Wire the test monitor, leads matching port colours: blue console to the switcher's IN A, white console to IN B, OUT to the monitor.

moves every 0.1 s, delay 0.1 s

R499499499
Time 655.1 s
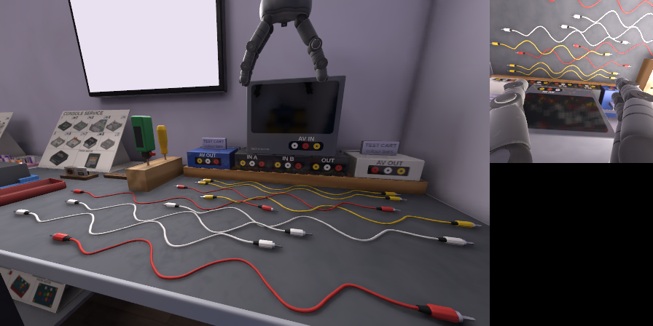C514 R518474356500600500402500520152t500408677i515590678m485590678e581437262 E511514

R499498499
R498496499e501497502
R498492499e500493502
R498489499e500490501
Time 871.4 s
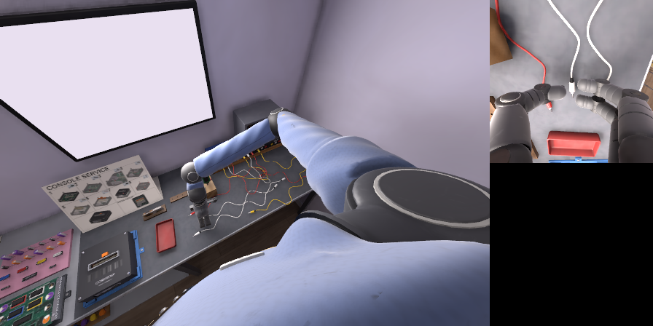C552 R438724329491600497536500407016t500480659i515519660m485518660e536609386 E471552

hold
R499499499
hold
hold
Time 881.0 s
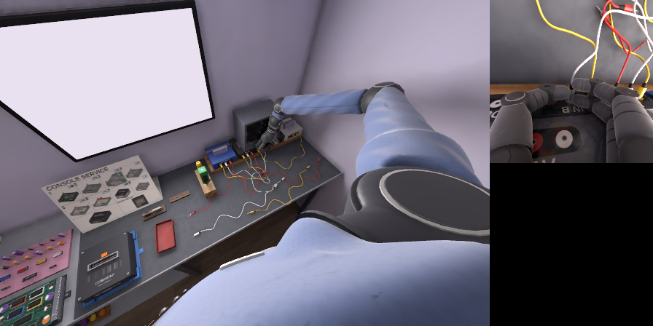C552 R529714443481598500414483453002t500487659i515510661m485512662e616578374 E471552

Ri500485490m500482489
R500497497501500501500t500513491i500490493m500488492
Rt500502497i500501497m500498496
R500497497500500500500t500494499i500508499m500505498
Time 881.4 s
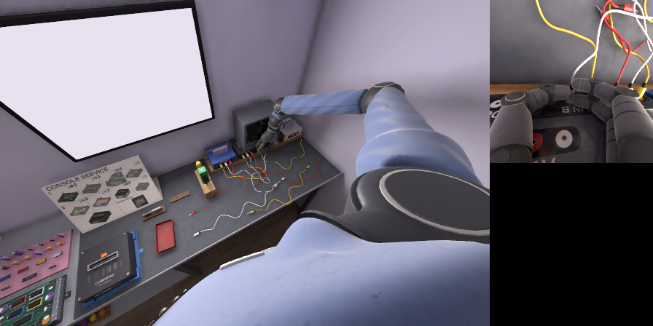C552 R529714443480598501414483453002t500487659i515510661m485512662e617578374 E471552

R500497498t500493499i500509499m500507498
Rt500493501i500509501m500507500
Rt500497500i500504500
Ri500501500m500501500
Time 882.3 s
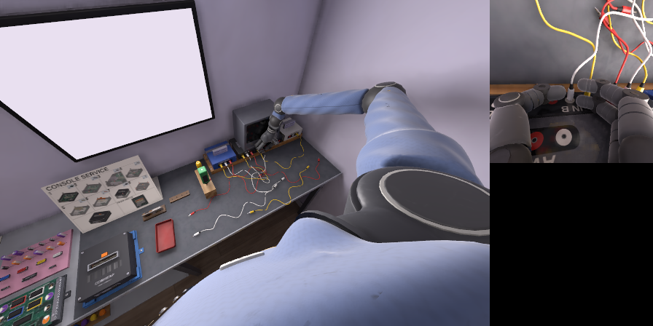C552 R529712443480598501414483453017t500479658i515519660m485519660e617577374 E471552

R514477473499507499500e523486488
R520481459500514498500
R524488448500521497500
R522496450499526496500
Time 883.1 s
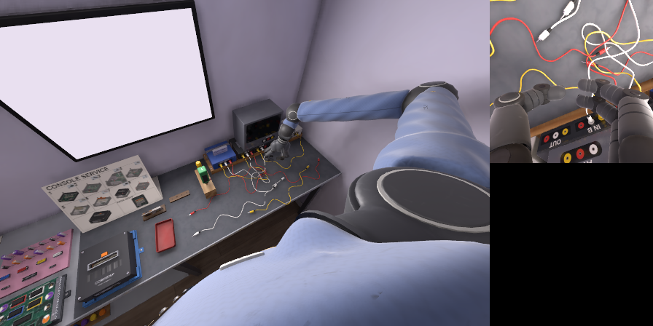C552 R545704414490599508401490506017t500479658i515519660m485519660e639570359 E471552

R517507465499532495500e504500496
R517510467499532495500
R516516469499530496500
R511525477499525497500
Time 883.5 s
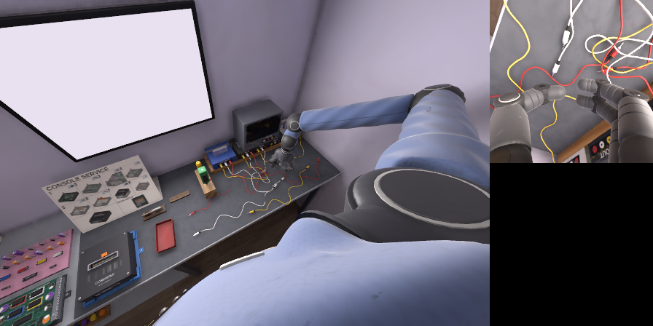C552 R553709399501600509415496553017t500479658i515519660m485519660e641571356 E471552

R506532485499519497500
R502530493499512498500
R500522497500506499500
R500510498
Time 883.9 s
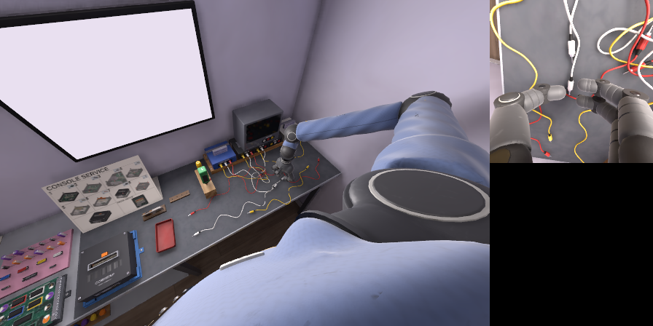C552 R556722392507600506434500575017t500479658i515519660m485519660e638578358 E471552

hold
hold
hold
hold
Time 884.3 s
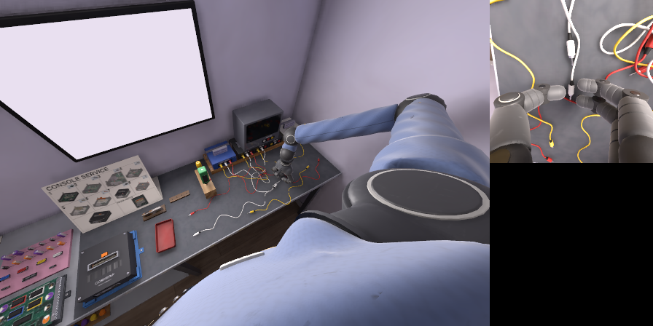C552 R556725392507600506436500577017t500479658i515519660m485519660e637579358 E471552

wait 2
R499498499
hold
R499498499
hold
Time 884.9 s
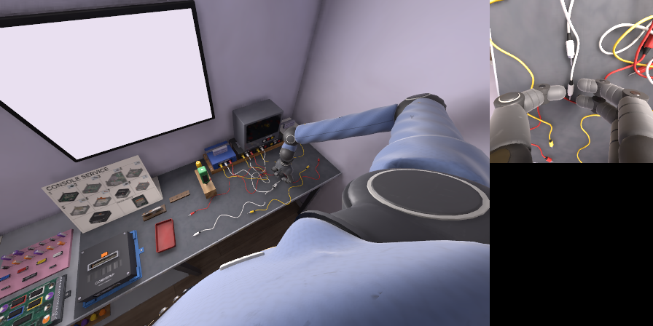C552 R556725392507600506436500576017t500479658i515519660m485519660e637579358 E471552

hold
R500502499
R500505499500501499500
R501507500
R501507500
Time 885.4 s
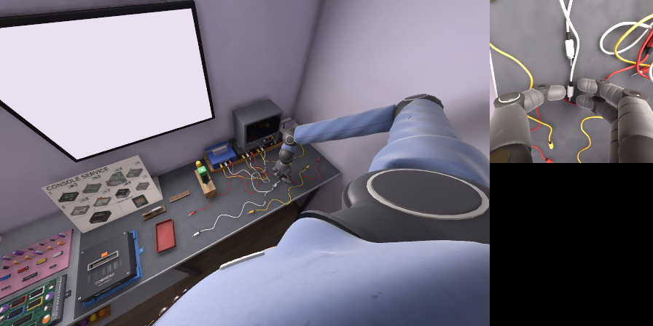C552 R556727392508599506436500577017t500479658i515519660m485519660e636580359 E471552

R501506499e497501502
R500505498
R499504499
R499503499
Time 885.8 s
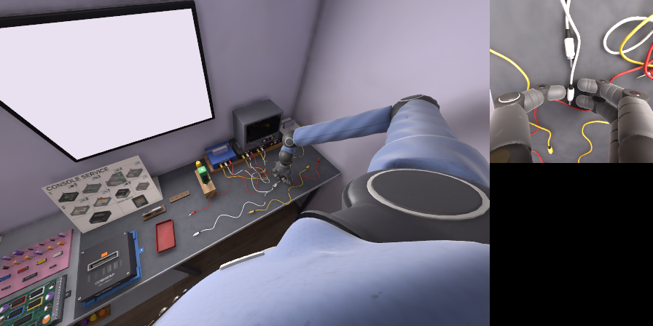C552 R557730392508599506436501577017t500479658i515519660m485519660e635581360 E471552

hold
Ri500500501
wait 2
R500498498t500505500i500496501m500495500
R500496498500499500500
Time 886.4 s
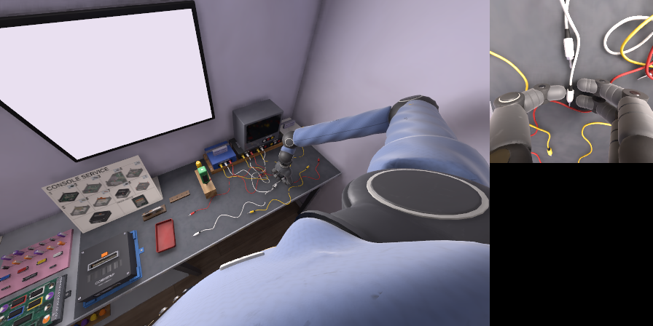C552 R556731392508599506436500577017t500480658i515518659m485519660e635581360 E471552

Ri500495500
R499497499500498500500t500503500i500495500m500495500
Rt500503500i500495500m500495500
R500498499501499500500t500503500i500495500
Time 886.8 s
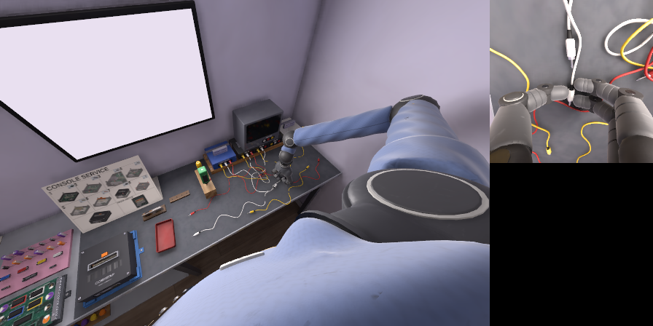C552 R556730392508600506434501576006t500485658i515513660m485513660e635581360 E471552

Rt500501500i500495500m500499500
R500499499500499500500t500502498i500498498m500497498
Rt500510494i500492495m500491495
Rt500516490i500488492m500486492
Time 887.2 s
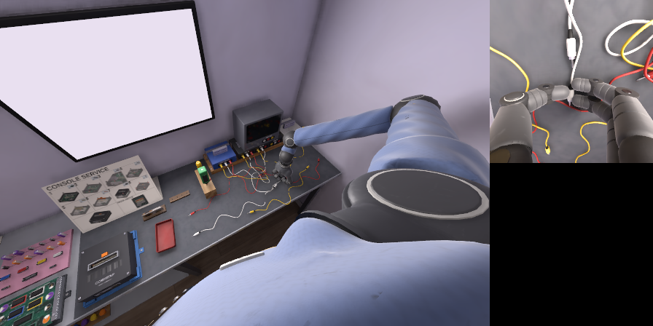C552 R557730392508599507434500575003t500485658i515509660m485512660e636581359 E471552

Rt500518489i500486492m500484491
hold
R500496500
R500491500
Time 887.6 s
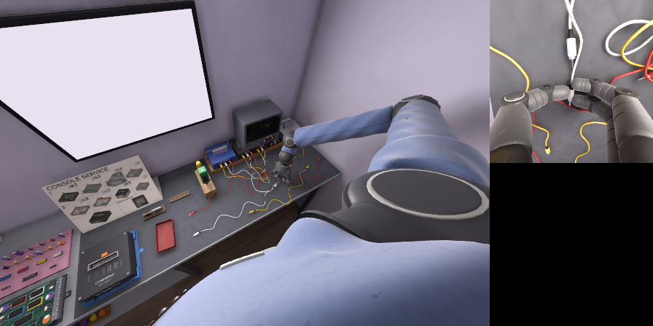C552 R557730392508599507434500575002t500486659i515510661m485512661e636581359 E471552

R500481501500499499500t500518488i500485491m500483490
R501471503500497499500
R505462508500494499500
R510455515499490499500
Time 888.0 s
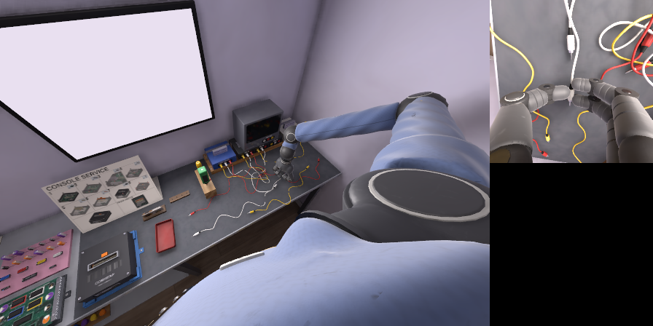C552 R557721394508599507431501572002t500486659i515510661m485512661e638578358 E471552

R516459528499484498500
R525474541499476496500e504484499
R530487550498471495500
R531495554498470495500
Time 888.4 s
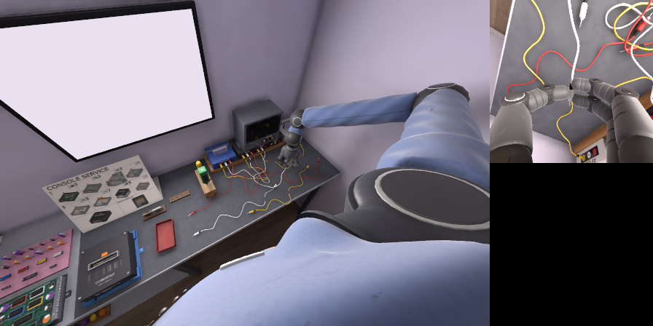C552 R566707409510599509413504549002t500486659i515509661m485512661e642570356 E471552

R532498552499470496500
R533498553500469496500
R533497552500469496500
R532498552500469495500
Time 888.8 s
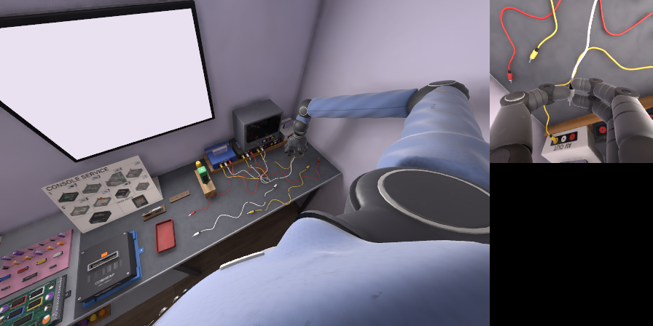C552 R581707432511599511401510505002t500486659i515509661m485512661e641568356 E471552

R530500553500470495500e486500513
R527504554500473496500
R519507551500478497500
R510512543501485497500
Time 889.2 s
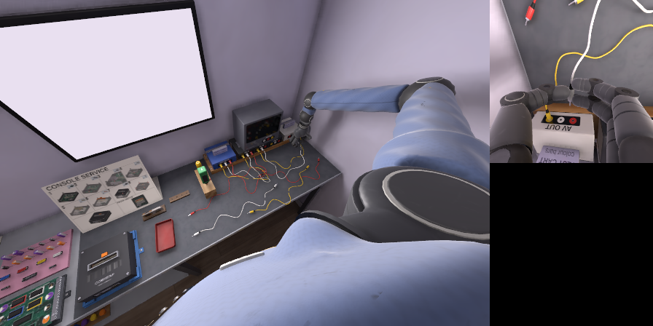C552 R593708456511599513408515464002t500486659i515509661m485512661e636568362 E471552

R502512534502492498500
R498510523502496499500
R498506513
hold
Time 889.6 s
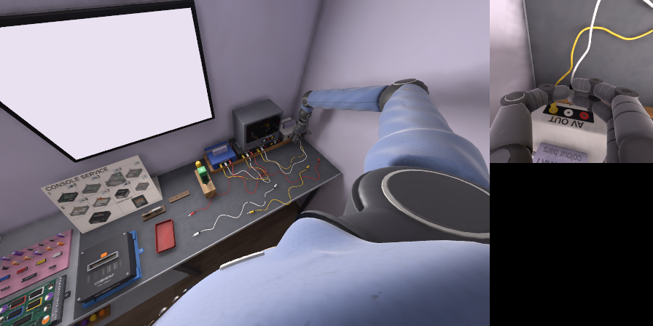C552 R595714469511598515413517453002t500486659i515509661m485512661e626573368 E471552

hold
hold
hold
hold
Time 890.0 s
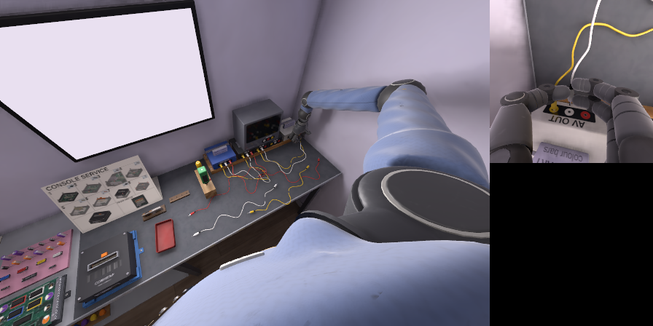C552 R595714470511598516413517453002t500486659i515509661m485512661e625573369 E471552

hold
R499498498
hold
hold
R499498500
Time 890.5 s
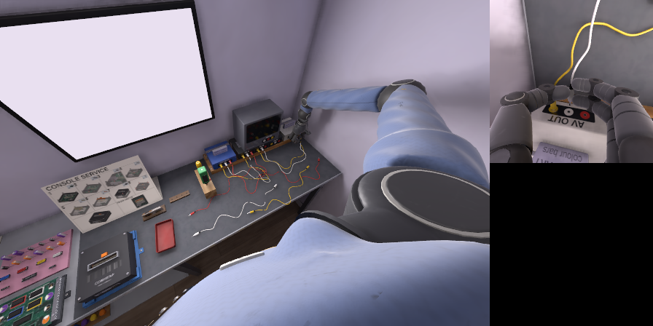C552 R595714470511598516413517453002t500486659i515509661m485512661e625573369 E471552

R498498502
R497497503
R498497503
R498497503
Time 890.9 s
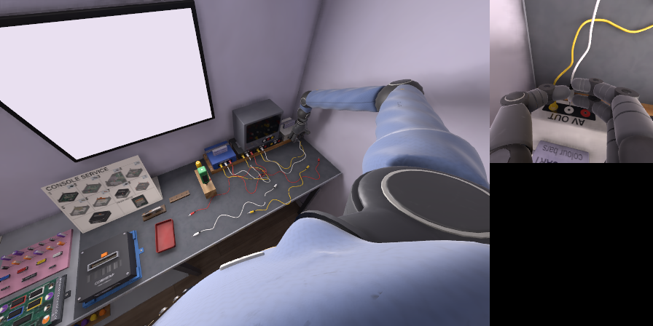C552 R594714471511598516413517453002t500486659i515509661m485512661e624574370 E471552

R498497502
R497498503
R497499503
R497499503
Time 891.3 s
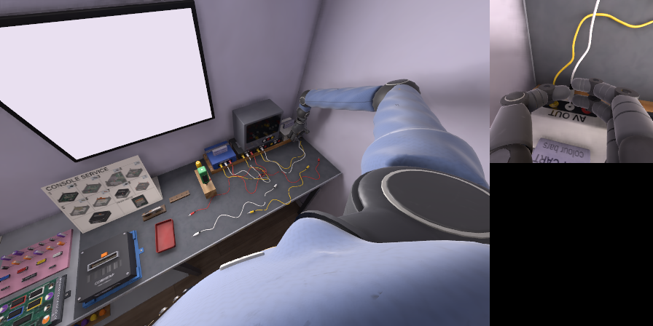C552 R593714473511598516413517453002t500486659i515509661m485512661e622574371 E471552

R497498504
R496498505
R495498507
R494497508
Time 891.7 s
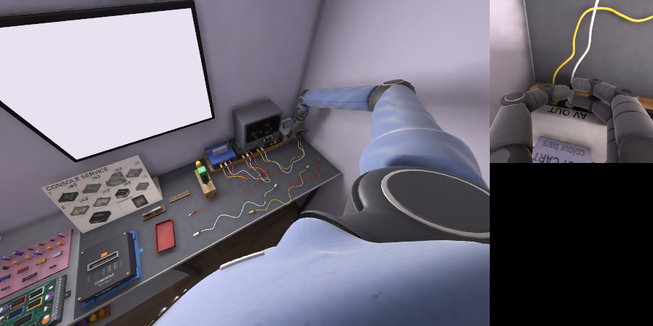C552 R592714476511598516413517453002t500486659i515509661m485512661e620575373 E471552

R494497508
R495497508
hold
hold
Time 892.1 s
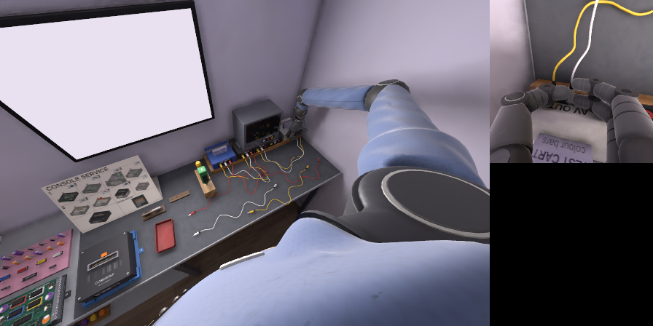C552 R591714478511598516414517453002t500487659i515510661m485513661e618576374 E471552

R499497499500500500500
R501497495
R501497495
hold
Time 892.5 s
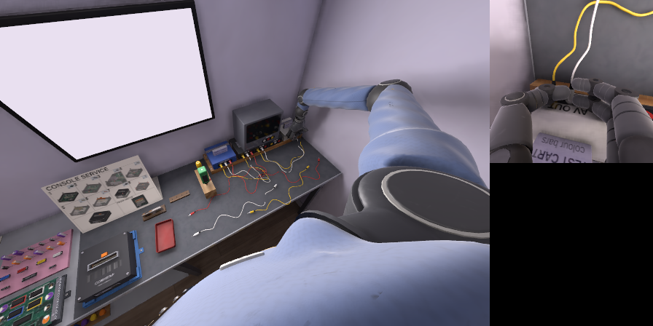C552 R592714477511598516414517452002t500486659i515509661m485512661e619575373 E471552

hold
Rt500516489i500487491m500484491
R500497497501500500500t500508494i500495495m500493495
R500497497t500497499i500505498m500503498
R500497497500501500500t500493501i500509499m500506499
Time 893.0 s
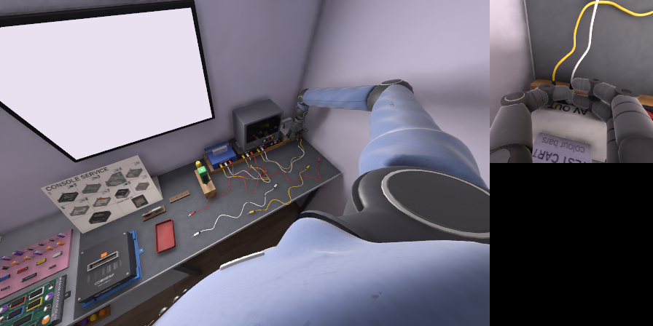C552 R592714476511598516414518453002t500486659i515509661m485512661e620575372 E471552

R500497497499501500500t500493501i500510500m500507499
Rt500495500i500507501
Ri500502500m500502500
Rt500500499
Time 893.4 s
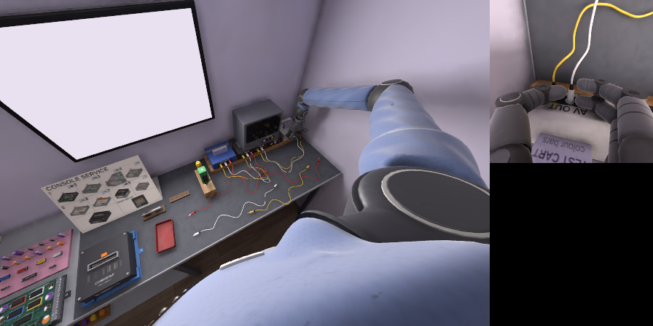C552 R592713476511598516413517453016t500480659i515519660m485518660e619575373 E471552

R500497498
R499491496
R499484493500499500500e502493500
R502479482500496500500
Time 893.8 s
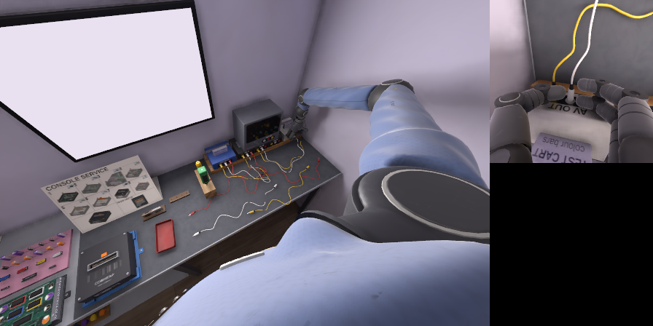C552 R591712476511598516413517453017t500480658i515519660m485519660e620575372 E471552

R503477470499492500500
R503481455498487501500
R497486445498483501500
R481492443498483501500
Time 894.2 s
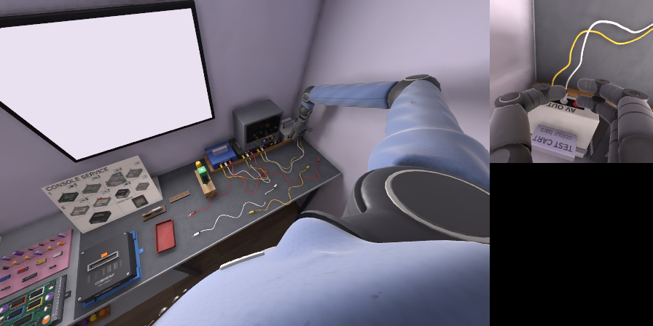C552 R592705464509598516419517443017t500480658i515519660m485519660e632568365 E471552

R462497448497484501500
R448500455497486501500e499500501
R444501460497488501500e492502507
R443501462498488501500e488505510
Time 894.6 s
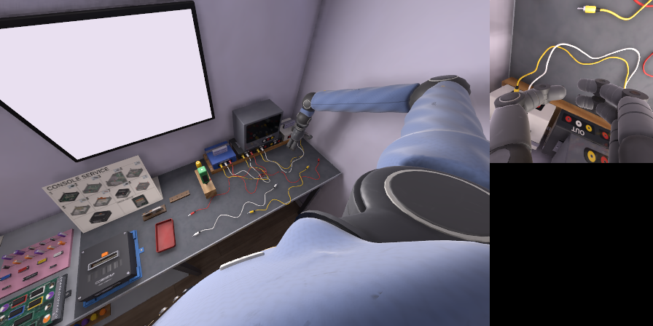C552 R578703442505599515435515426016t500480658i515519660m485519660e640565359 E471552

R445502461498488501500e487506511
R444501460498488501500e484507513
R444501460498489501500e481508515
R444501461498489501500e479508516
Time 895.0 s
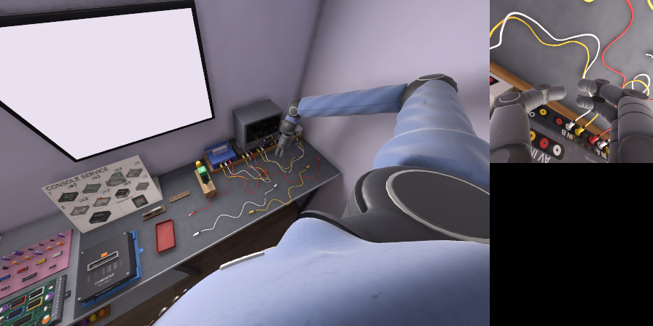C552 R554704426502599514449513415016t500480658i515519660m485519660e635567363 E471552

R444501462498489501500e476510517
R445501462498489501500e473510518
R445502461497488501500e470511519
R446501462498488501500e468513518
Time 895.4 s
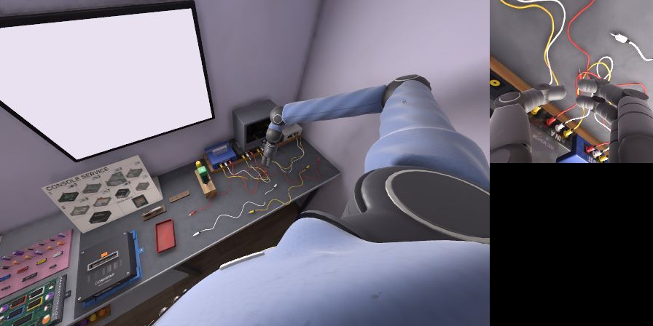C552 R530705410498599512464510407016t500480658i515519660m485519660e624570371 E471552

R444501461498489501500e465513519
R444501460498489501500e462513519
R445501460499489501500e457512519
R446501460499489501500
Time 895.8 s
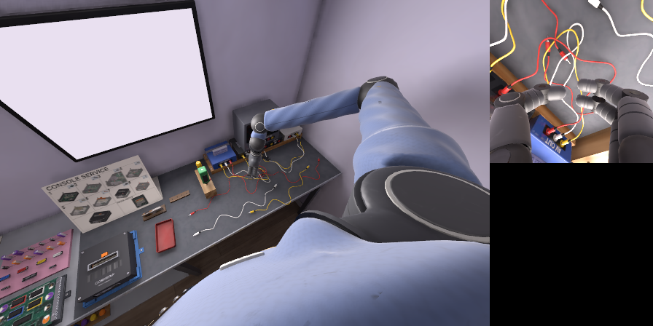C552 R506706393496600509480508402016t500480658i515519660m485519660e609576380 E471552

R446500458498489501500
R449501456498489500500
R449501454499488500500e449515513
R449501452499488501500e447513511
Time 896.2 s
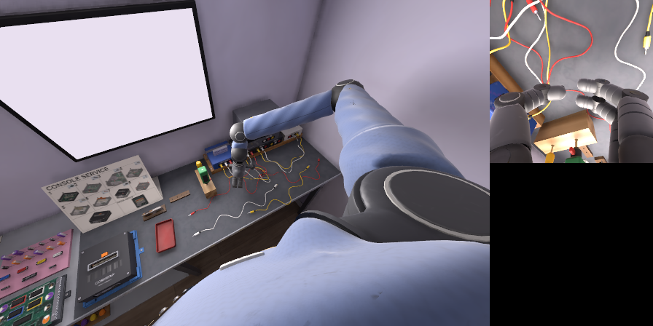C552 R483707375494600506497506400016t500480658i515519660m485519660e588582387 E471552

R449501451498489501500e446513509
R449501453498489501500
R449501456499489500500
R446501461499489500500
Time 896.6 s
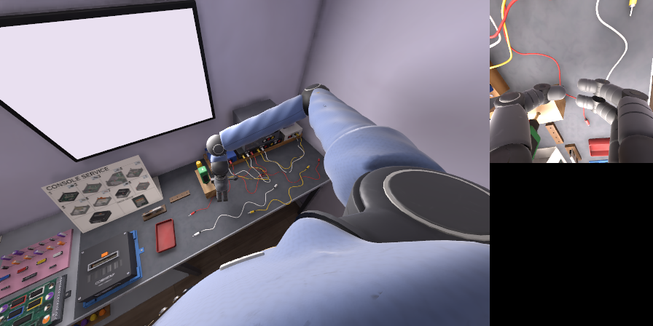C552 R460708355492600503514504401016t500480658i515519660m485519660e563588392 E471552

R442502465498488501500e437511497
R442506470498488501500
R444511475499487501500
R457522484499488501500
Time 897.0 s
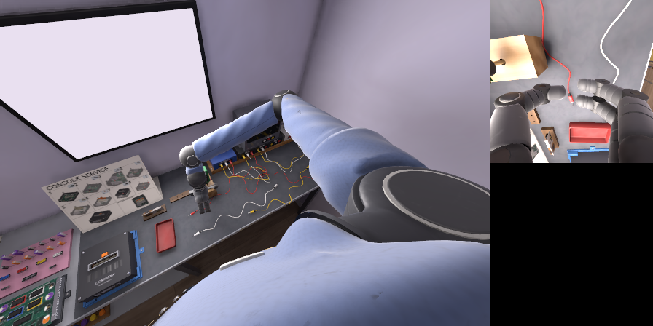C552 R436710340491600499532502405016t500480658i515519660m485519660e535594391 E471552

R472530495499489501500
R487529500499492501500
R496522502499495501500
R501511502
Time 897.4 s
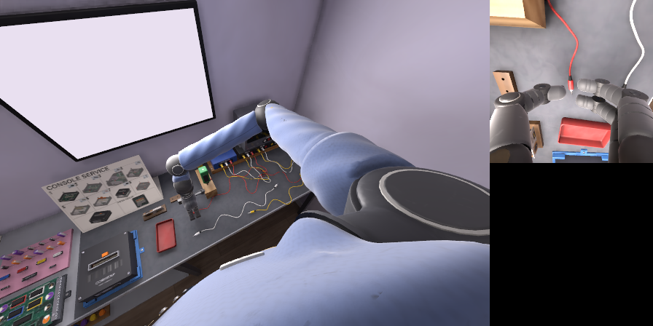C552 R423722336492600496547500412016t500480658i515519660m485519660e522601387 E471552

R501503499500499501500
hold
hold
hold
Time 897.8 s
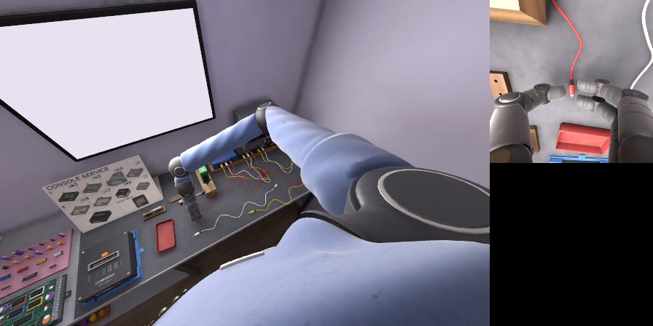C552 R423725337491599495549500413016t500480658i515519660m485519660e522603386 E471552

hold
R501499500
hold
hold
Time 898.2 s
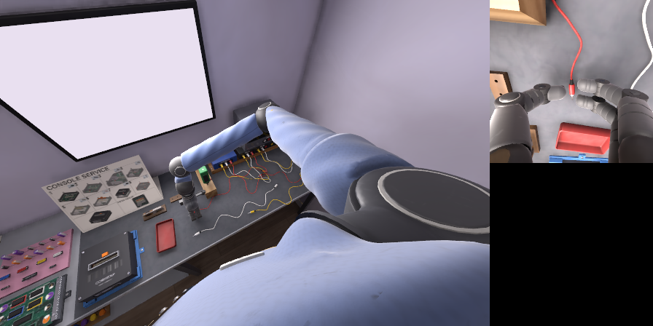C552 R423725337491599495549500413016t500480658i515519660m485519660e523603386 E471552

hold
R499501498500497500500e499497501
R499503498500494500500
R498503497500493500500
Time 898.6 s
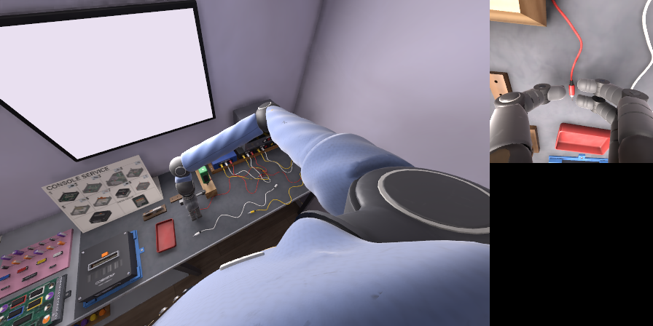C552 R423725337491599495550500414016t500480658i515519660m485519660e523603387 E471552

R499504497500493500500
R499505498
R500506498
R500506498
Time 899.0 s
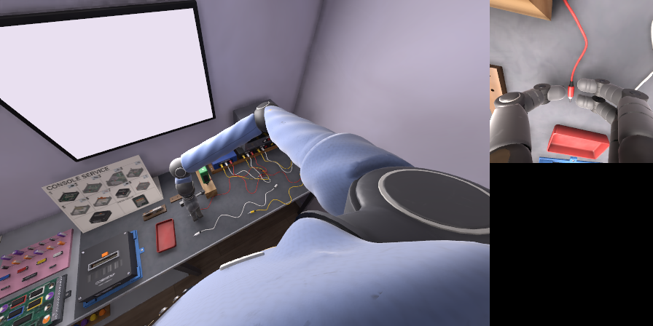C552 R423727337491599494558500418016t500480658i515519660m485519660e521603386 E471552

R500506499
R499504499
R499502499
R499501499
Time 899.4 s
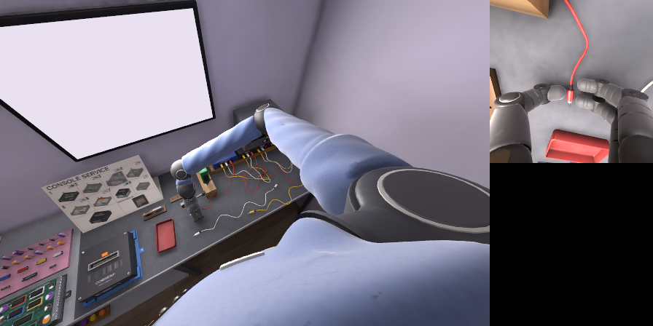C552 R423730337491599494558500418016t500480658i515519660m485519660e521605386 E471552

hold
hold
R500497499t500504500i500497501m500496500
R500495499501501501500t500505500i500496501m500495500
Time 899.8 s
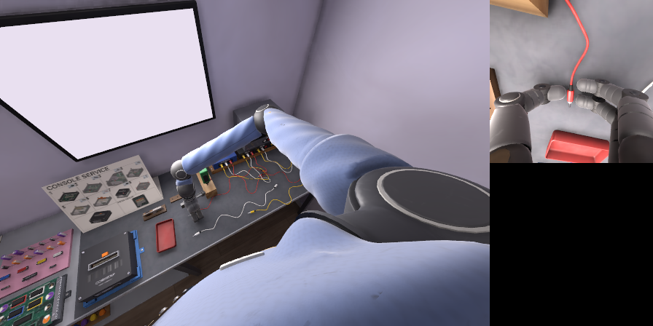C552 R423731337492599494558500418016t500480658i515518659m485519660e521605386 E471552

Rm500495500
R500498499500502500500t500504500i500495500m500495500
Rt500503500i500495500m500495500
R500499499500501500500t500503500i500495500m500495500
